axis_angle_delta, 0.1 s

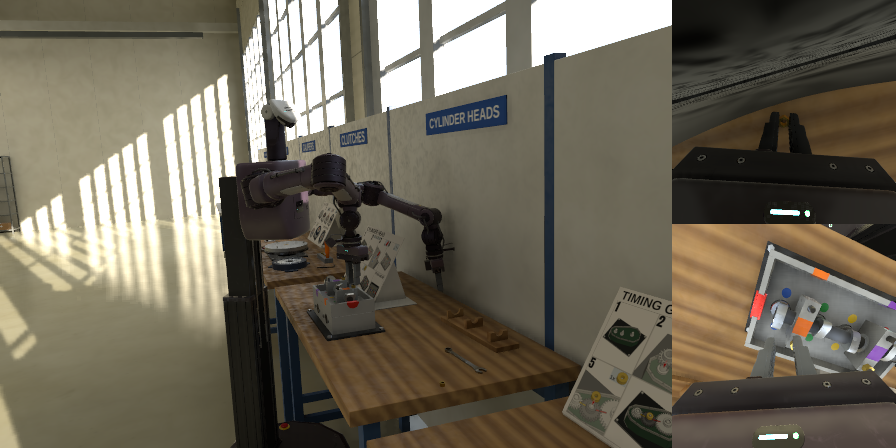R 332 -83 166, 0 -1 -100, -82 57 0, 22. L 599 278 46, 12 1 -99, 16 -99 1, 12. Base. Camera 697 -1633 579, -26 96 -13, 97 25 -6

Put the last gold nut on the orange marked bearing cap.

right position: 1.4 -4.6 -0.5; rotation: -0.01 0.01 1.00 4.0; gripper: 2.6
left position: 0.1 -2.1 3.4; rotation: -0.01 0.01 -1.00 6.0; gripper: 0.0
base: 0.0 0.0 0.0
